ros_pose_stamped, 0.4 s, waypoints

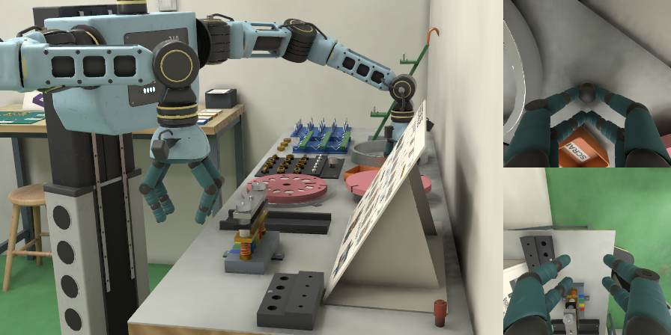R 404 -299 992, 0 0 -100, -94 -35 0, 45, tips 19 -31 131, 19 30 131, -19 30 131, -19 -30 131. L 418 598 838, 0 0 -100, 77 -64 0, 18, tips 19 17 130, 19 -17 130, -19 -7 126, -19 6 126. Base. Camera 1009 -1029 1302, -53 81 -25, 84 54 -4
right_pose: {position: {x: 0.4037, y: -0.2988, z: 0.9915}, orientation: {x: -0.821, y: 0.572, z: -0.002, w: 0.000}}
right_gripper: {position: 0.0447}
right_thumb: {thumb_x: 0.0185, thumb_y: -0.0307, thumb_z: 0.1314}
right_index: {index_x: 0.0186, index_y: 0.0303, index_z: 0.1311}
right_middle: {middle_x: -0.0186, middle_y: 0.0302, middle_z: 0.1307}
right_ring: {ring_x: -0.0186, ring_y: -0.0298, ring_z: 0.1308}
left_pose: {position: {x: 0.4178, y: 0.5977, z: 0.8377}, orientation: {x: -0.906, y: -0.423, z: -0.001, w: 0.000}}
left_gripper: {position: 0.0182}
left_thumb: {thumb_x: 0.0186, thumb_y: 0.0174, thumb_z: 0.1298}
left_index: {index_x: 0.0186, index_y: -0.0170, index_z: 0.1301}
left_middle: {middle_x: -0.0186, middle_y: -0.0065, middle_z: 0.1261}
left_ring: {ring_x: -0.0186, ring_y: 0.0061, ring_z: 0.1262}
base: {forward: 0.0000, left: 0.0000, turn_left: 0.000}

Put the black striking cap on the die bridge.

right_pose: {position: {x: 0.4038, y: -0.2996, z: 0.9912}, orientation: {x: -0.821, y: 0.572, z: -0.002, w: 0.000}}
right_gripper: {position: 0.0441}
right_thumb: {thumb_x: 0.0185, thumb_y: -0.0298, thumb_z: 0.1305}
right_index: {index_x: 0.0186, index_y: 0.0306, index_z: 0.1312}
right_middle: {middle_x: -0.0186, middle_y: 0.0306, middle_z: 0.1308}
right_ring: {ring_x: -0.0186, ring_y: -0.0299, ring_z: 0.1308}
left_pose: {position: {x: 0.4172, y: 0.5616, z: 0.8777}, orientation: {x: -0.931, y: -0.365, z: -0.001, w: 0.000}}
left_gripper: {position: 0.0037}
left_thumb: {thumb_x: 0.0185, thumb_y: 0.0056, thumb_z: 0.1260}
left_index: {index_x: 0.0186, index_y: 0.0020, index_z: 0.1227}
left_middle: {middle_x: -0.0186, middle_y: -0.0007, middle_z: 0.1231}
left_ring: {ring_x: -0.0186, ring_y: 0.0006, ring_z: 0.1232}
base: {forward: 0.0003, left: 0.0009, turn_left: -0.001}
